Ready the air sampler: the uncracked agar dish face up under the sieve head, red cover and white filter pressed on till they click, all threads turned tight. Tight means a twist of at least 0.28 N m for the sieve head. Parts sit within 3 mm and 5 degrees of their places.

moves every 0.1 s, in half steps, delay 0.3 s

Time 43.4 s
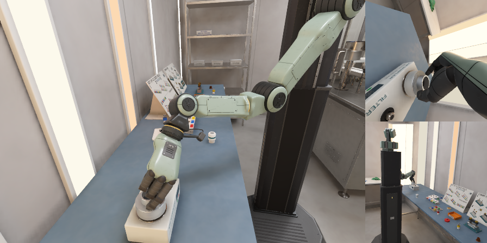C524 R476599347446584491518500402036t520518649i520594650m508552589r486549580e575553416

R498500506500456500500t500501500i500499500
R499498504500464500500t500504500i500496500
R497498503501474498500t500505500i500495500
R499500502501484498500t500505500i500495500
Rt500504500i500495500
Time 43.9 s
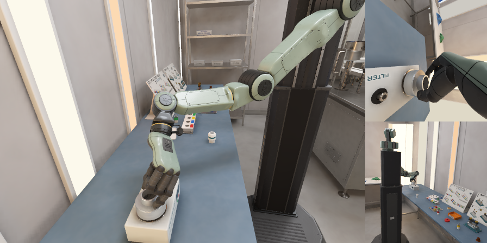C524 R475599348452582467557501418035t520519649i520593650m508552589r486549580e562540418

R503500500t499500500i500499500
Rt500504499i500496499m500500499r500500499
Rt501510498i501491498m500500496r500500496
R501500498500506500500t501516497i502486497
R501500498500516500500m500500496r500500496
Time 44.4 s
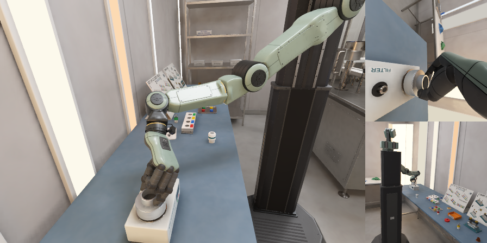C524 R475599348455582464563501422029t519522649i520588650m508552589r486549579e558534417

R503500497500528500500t501516497i501486498m500500496r500500497
R504498495500538500500m500500496r500500497
R504498495501542498500m500500496r500501497
R502498494501548496500i502486497m500500496r500501497
R501498493502554494500
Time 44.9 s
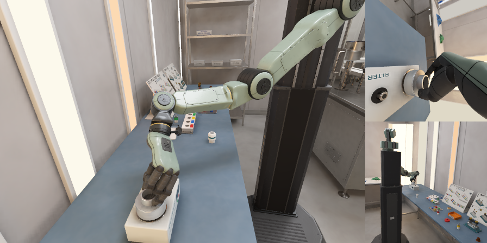C524 R475599348450582474546500411027t519524648i519586650m508553583r486549574e567545418

R501498493502556491500m500500497r500501497
R499498494500556487500
R498498493500554484500m500501497r500501497
R497496495498554480500
R495496496495556478500
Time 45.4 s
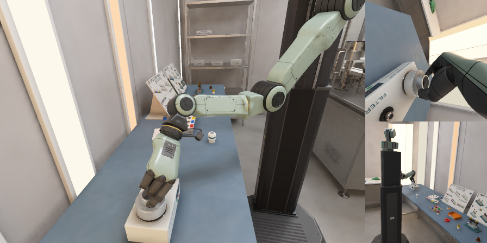C524 R475599347451587501498500400027t518524648i519587650m508553578r486550569e577553415

R496496499491556477500
R494496501488558474500
R493496502483560473500
R493496505478562474500t504514498r500501500
R495498506473564476500
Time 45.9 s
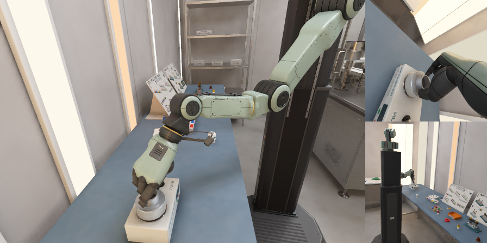C524 R475599347476596514448500415027t518524648i519587650m508554576r486551567e575549409

R496498507469566477500
R500500510467566481500
R501500511466564485500
R502500510466562490500
R505502509467560496500
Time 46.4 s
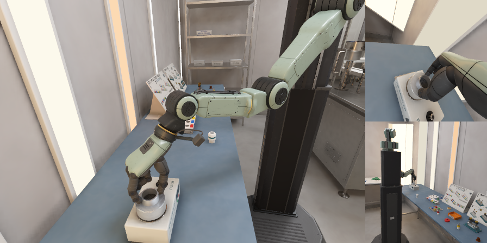C524 R474599347503600493408499461026t519525648i519588650m508554576r486552567e574549409

R506502508469558500500
R508502506472556503500
R509502505476554504500t500512498
R509502505481554505500
R510502503482552506500
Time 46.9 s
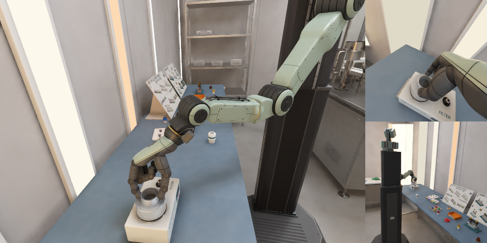C524 R474599348493592462401499516026t520526648i520588650m508554576r486552567e583557412

R512502502485552509500
R511502499489554507500
R510502498493556505500
R511502496496558505500
R509502495499554504500
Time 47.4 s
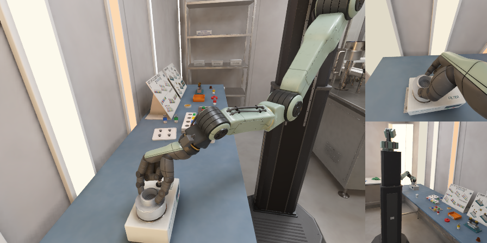C524 R475599348467584458422500562026t520525649i520588650m508554576r486552567e589559407

R508502496500544503500
R508500496501538498500
R507500495501536498500t500509498i501489498
R505500497501530498500t499503500i500497500
R505500497501520498500t499500500i500501500
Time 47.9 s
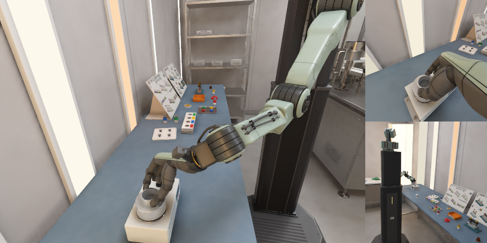C524 R475599348448582475457500590026t520525649i520588650m508554576r486552567e585548394

R506500499t500499500
R504500501501498498500i500500499
R500500503501488498500t500499500i500500499
R499500504498478499500t500497500i500502500
R499500504498470499500t500494500i500505501m500499505r500498504
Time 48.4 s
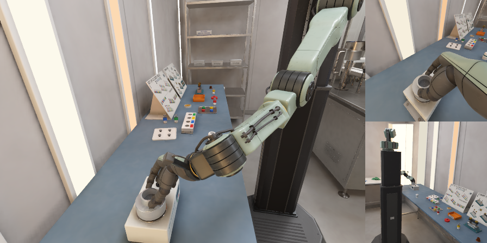C524 R476599348445582484471499596029t520524649i520591650m508554576r486552567e581539387

R499500504500462500500m500499507r500497507
R498498506500458500500i500502500m500501508r500497508
R496500505503452497500i500499500m500500507r500499507
R493500505504446495500m500500506r500500505
R493498505507446495500m500499505
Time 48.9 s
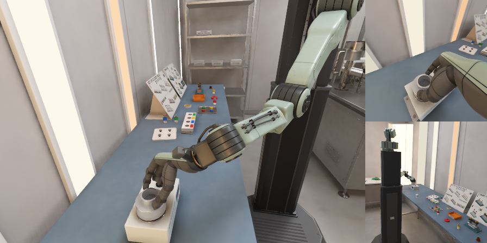C524 R476599348453582468443500582037t520518649i520595650m508553582r486549574e588554399

R495498503508448494500r500500502
R494498501511448493500
R493498499515448491500
R493496499519446492500
R494498498522446495500
